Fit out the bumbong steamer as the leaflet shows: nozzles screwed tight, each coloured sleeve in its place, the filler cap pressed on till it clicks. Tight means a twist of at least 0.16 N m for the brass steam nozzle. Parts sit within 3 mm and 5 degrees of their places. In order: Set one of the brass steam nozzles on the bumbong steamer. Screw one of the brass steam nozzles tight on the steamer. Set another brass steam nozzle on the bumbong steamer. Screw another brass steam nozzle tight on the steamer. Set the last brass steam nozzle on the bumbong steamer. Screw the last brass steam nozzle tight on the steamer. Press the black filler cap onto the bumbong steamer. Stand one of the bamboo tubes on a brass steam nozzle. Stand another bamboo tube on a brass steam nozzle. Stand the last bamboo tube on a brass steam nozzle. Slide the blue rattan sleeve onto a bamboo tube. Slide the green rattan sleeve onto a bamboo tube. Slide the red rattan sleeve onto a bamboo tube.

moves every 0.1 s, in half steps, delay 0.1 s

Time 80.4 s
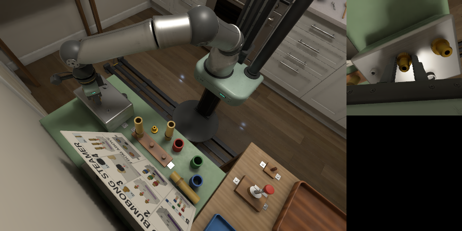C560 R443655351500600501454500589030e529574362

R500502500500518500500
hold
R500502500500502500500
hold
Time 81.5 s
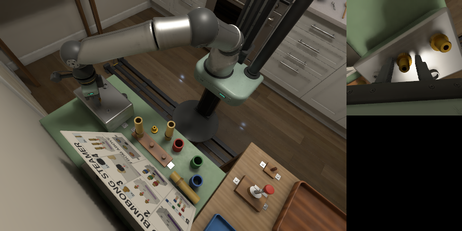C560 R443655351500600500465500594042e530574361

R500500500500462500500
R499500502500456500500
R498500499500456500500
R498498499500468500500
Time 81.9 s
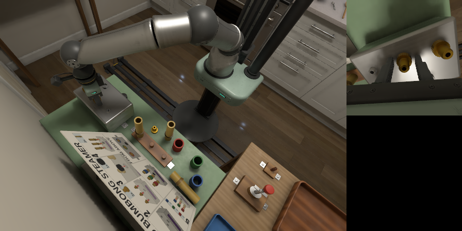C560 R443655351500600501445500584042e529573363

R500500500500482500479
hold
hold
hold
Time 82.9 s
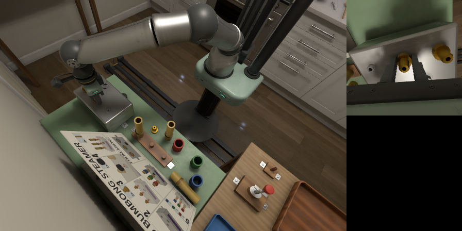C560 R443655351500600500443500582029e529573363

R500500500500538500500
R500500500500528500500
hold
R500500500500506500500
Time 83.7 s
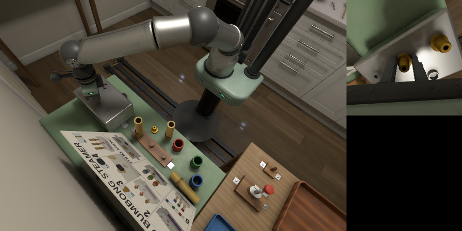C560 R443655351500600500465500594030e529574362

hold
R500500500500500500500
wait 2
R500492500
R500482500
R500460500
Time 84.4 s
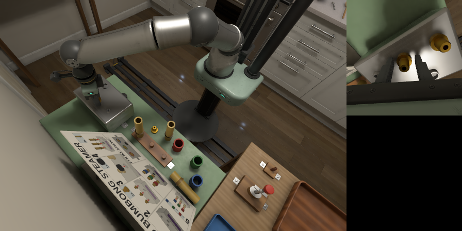C560 R443654351500600500465500594042e530573362

R499442502500498500500
R495444506500490500500
R488460511500478500500
R476478519500458500500
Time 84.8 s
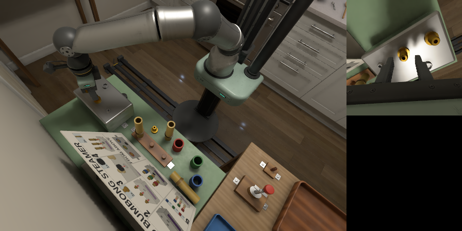C560 R442643352500600500460500592042e530570365

R467492530500438500500
R461500538500426500500
R459504536500422500500
R465516533500434500500
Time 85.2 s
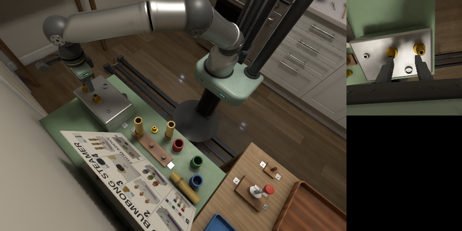C560 R436641357500600500427500568042e524570370

R474532525500450500500
R486550514500470500500e483522499
R493560505500488500500
R497548500
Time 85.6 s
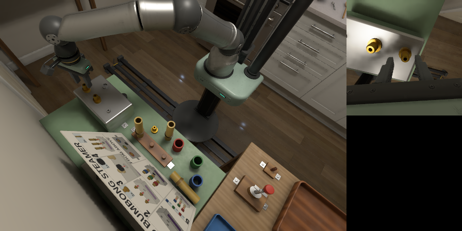C560 R430648363500600500406500535042e518574374

R499526502500500500479
R502510501
hold
hold
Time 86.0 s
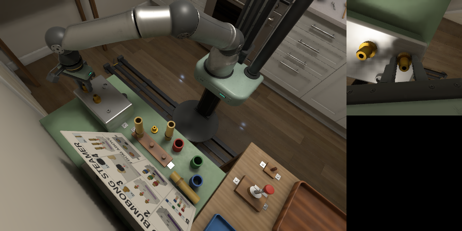C560 R430654363500600500406500534029e517577373

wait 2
R500504500500518500500
R500504500500536500500
R500504500500546500500
R500504500500550500500
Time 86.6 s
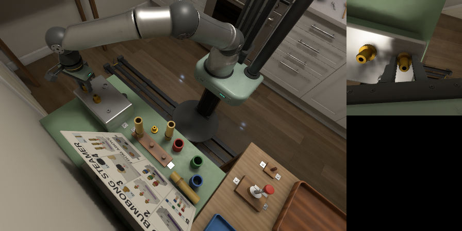C560 R430655363500600500413500549029e517577372

R500504500500544500500
R500504500500532500500
R500504500500518500500
hold
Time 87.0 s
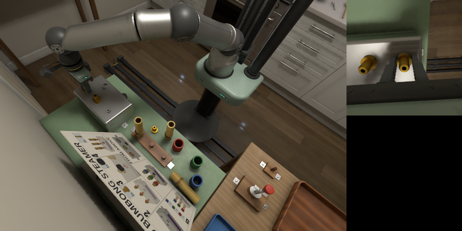C560 R430655363500600500428500570030e518578371

hold
R500500500500500500500
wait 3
R500500500500500500512
hold
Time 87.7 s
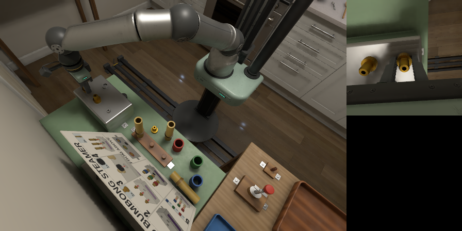C560 R430655363500600500429500570029e518578371

hold
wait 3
R500494500500502500500
R500484500
R500460500
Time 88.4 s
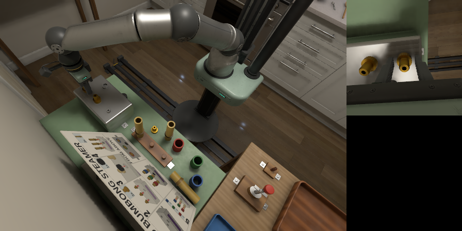C560 R430654363500600500429500571041e518578371

R503438500
R512428495500492500500
R526434488500480500500
R552456475501458498500
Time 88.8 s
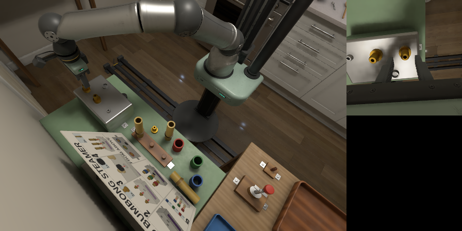C560 R431642362500600500428500569041e520573373

R576480465501440498490
R591492456500426500500
R601496454500418500500
R606500450500416500500
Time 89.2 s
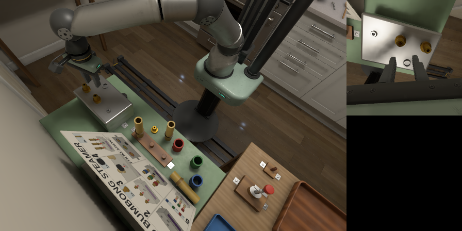C560 R446636355500600500406500533031e533561372

R606500450500416500500
R606500450501414498500
R606500450501414498500
R603500451500416500500
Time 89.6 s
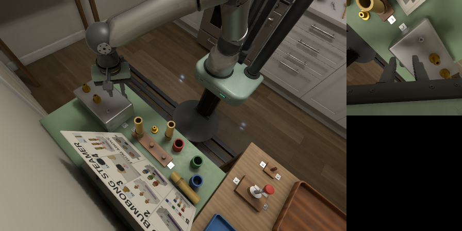C560 R472636343500600500408500461031e553547377

R603502451500416500500
R598518454501422498500
R587536458501430498500
R564560470500448500500
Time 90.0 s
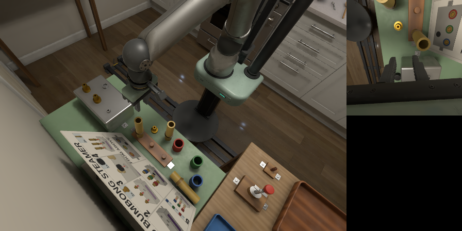C560 R492638334499600500442500418031e560543381

R541580482500468500500
R520584491500484497500
R505574497
R500548500
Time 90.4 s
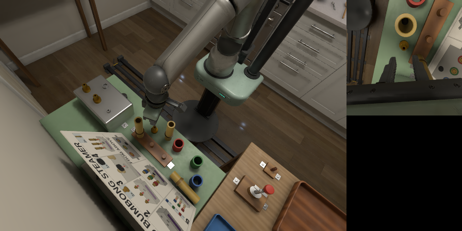C560 R502654329500600500468500405031e560545377

R500526500
hold
hold
hold
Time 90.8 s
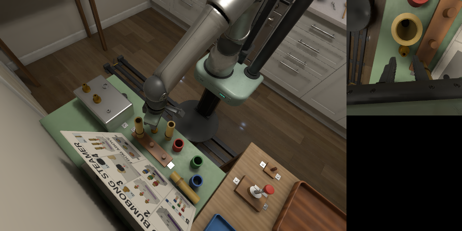C560 R502661329500600500467500405031e558547374

R500500500
hold
R500504500
R499508502
R497520503
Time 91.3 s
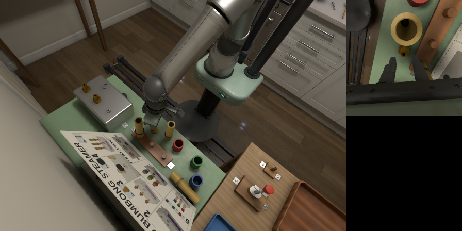C560 R502661329500600500467500405031e558547374

R497536503
R499546502
R500548500
R499540502
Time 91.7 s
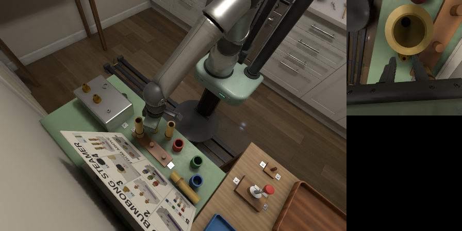C560 R502669329500600500467500405031e555550371

R499526502
R502514501
hold
hold
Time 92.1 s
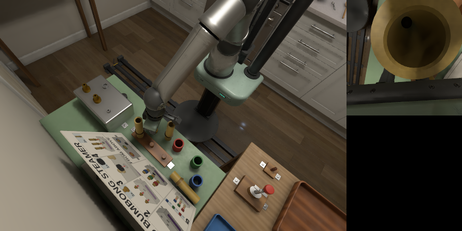C560 R502675330500600500467500405031e553552368

R498498499500500500468
hold
R500500500
hold
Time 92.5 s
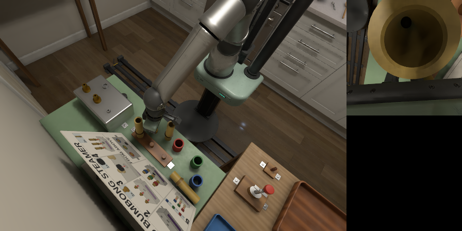C560 R502674329500600500467500405018e553552368

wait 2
R500494500
R500482500
R500456500499498502500
R497432500500494500500
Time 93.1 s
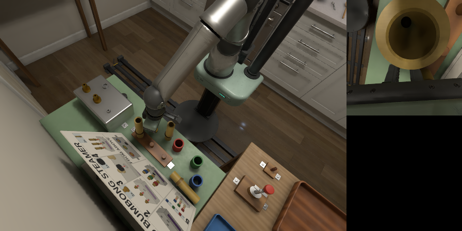C560 R502670329500600500468500405018e555550370

R493414502500480500500
R486408501500464500500
R478404505502444501500
R471406507503428500500
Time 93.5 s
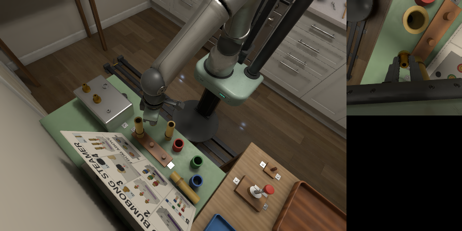C560 R499650330499600500495500400018e558544380

R468418507501418498500
R466434506500414500500
R465458505500412500500
R466480506500412500500
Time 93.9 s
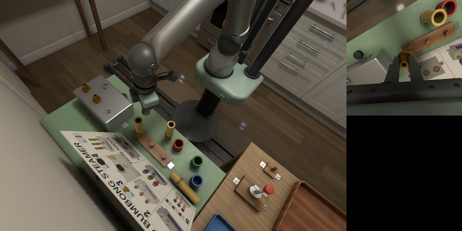C560 R492636331499600500549500413018e556542385

R465496507500412500500
R465498507500412500500
R465500505500412500500e474510500
R466500506500412500500
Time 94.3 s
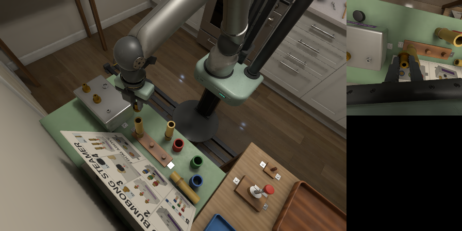C560 R484634333500600500593500462018e550543387

R466500506500412500500
R465500507500412500500
R466500506500412500500
R466500506499412502500
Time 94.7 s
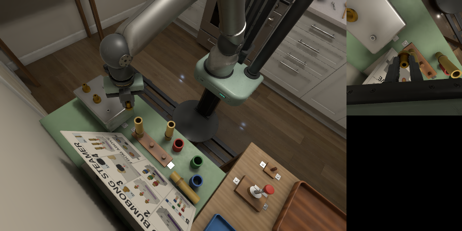C560 R477635334501600500596500529018e544546388

R466500506499412502500
R465500507500412500500
R466498506500412500500
R468500507500412500500
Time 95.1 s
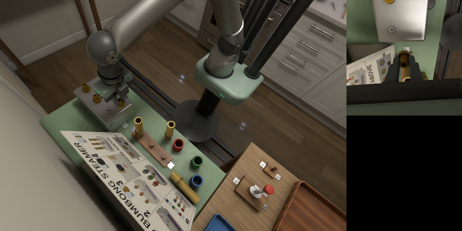C560 R469634336500600500557500582018e537548390

R465500507500412500500
R465500507500412500500
R466500506500414500500
R468502507499416502500
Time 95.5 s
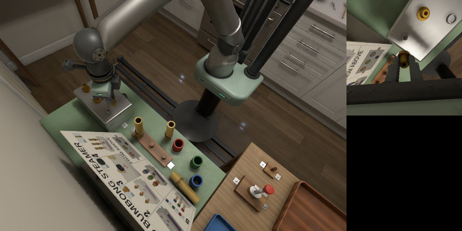C560 R462634337501600500493500600018e530552393

R472510505500428500500
R478518505500442500500
R486522501500464500500
R493520502500482500500e483512512
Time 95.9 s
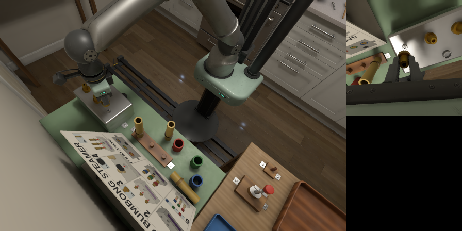C560 R456638338500600500444500583018e523557395

R497512500e487508513
hold
hold
hold
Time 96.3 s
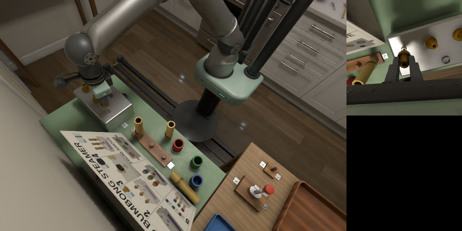C560 R456640338500600500442500581018e521558397

hold
R503504500
R503510500
R502524501500498500500e492506506
R500536500e483512512
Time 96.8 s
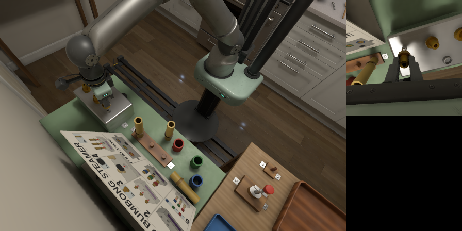C560 R456642338500600501441500581018e520559397

R500544500499500502500e484514507
R500542500
R501528498
R500514500
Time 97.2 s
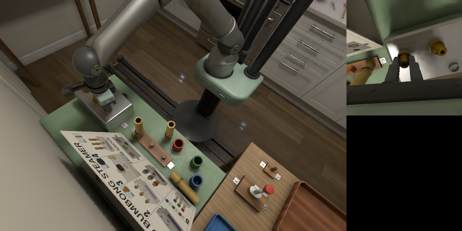C560 R456651338499600500441500581018e518561398

hold
R503504500
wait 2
R503504500500526497500
R501504498500556497500
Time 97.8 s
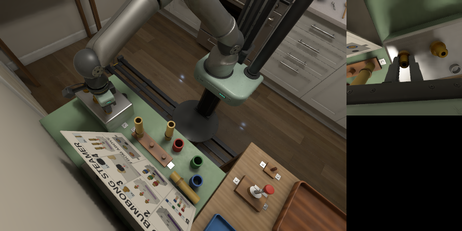C560 R456651338499600500443500583018e517561398

R501504498500582500500
R501504498500602500500
R501504498500610500500
R502504501500612500500
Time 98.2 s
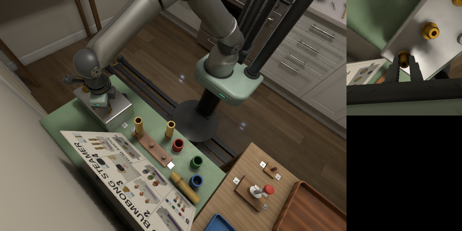C560 R456651338500600500516500599018e521560393

R502504501500614500500
R502504501500614500500
R502504501500612500500
R502504501500612500500
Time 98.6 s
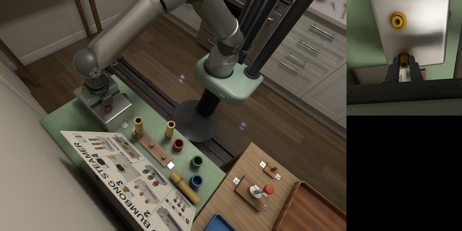C560 R456651338500600500579500561018e523559389

R502504501500614500500
R502504501500614500500
R502504501500612500500
R502504501500612500500
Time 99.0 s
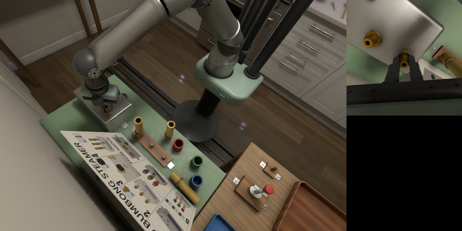C560 R456651338500600500598500481018e527559384

R502504501500614500500
R503504500500614500500
R504504501500612500500
R504504501500612500500
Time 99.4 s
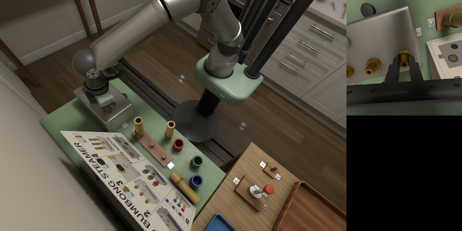C560 R456651338500600500550500413018e530560378

R504504501500614500500
R503504500500614500500
R503504500500612500500
R503504500500612500500e518510468
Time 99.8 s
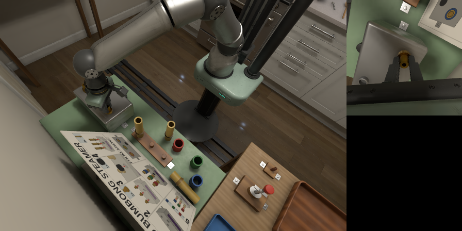C560 R456651338500600500458500409018e534561372

R503504500500612500500
R503504500500614500500
R503502500500614500500
R503502500500612500500
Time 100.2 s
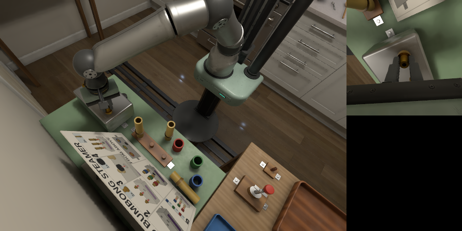C560 R456651338500600500404500472018e537564366

R503502500500612500500
R503502500500612500500
R503502500500612500500
R501502498500610500500
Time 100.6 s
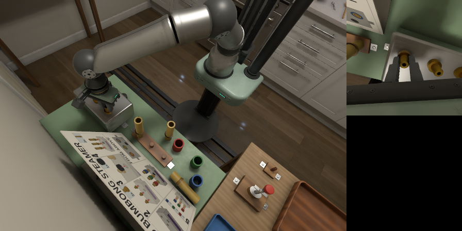C560 R456651338500600500411500545018e539566362

R501502498500592500500
R501502498500568500500
R501502498500538500500
hold
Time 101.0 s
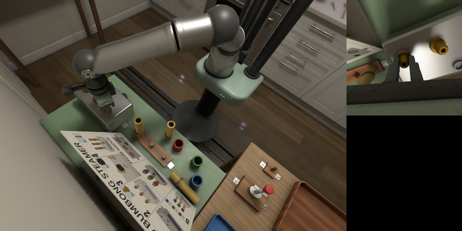C560 R456651338500600500454500589018e541569357

hold
R501502498500500500515
hold
hold
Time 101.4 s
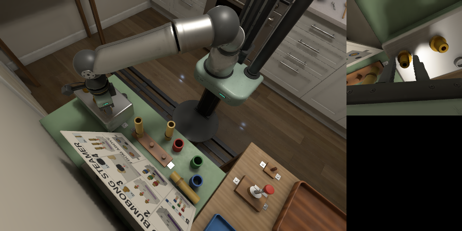C560 R456652338500600500455500589033e541569357

hold
R499500502500496500500
R499498502500474500500
R500496500500448500500e499492507
R500498500500420500500
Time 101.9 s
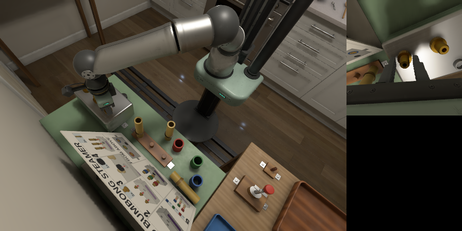C560 R456651338500600500443500582033e541568358

R500500500500398500500
R500498500500390500500
R500500500500390500500
R500500500500390500500
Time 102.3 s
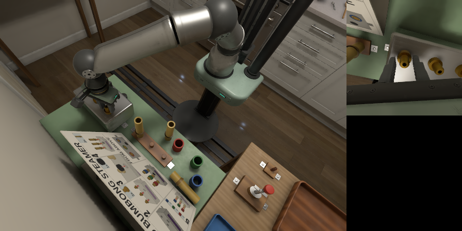C560 R456651338500600500404500530033e539566362

R500500500500390500500
R500498500500388500500
R500500500500388500500
R500500500498390499500
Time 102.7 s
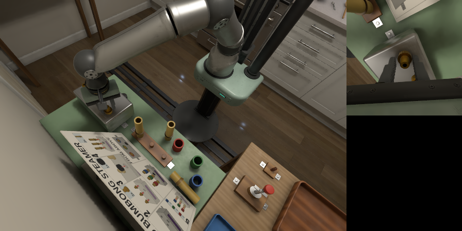C560 R456651338500600500415500448033e536562368

R500500500500390497500
R500500500500390500500
R500500500500390500500
R500500500500390500500
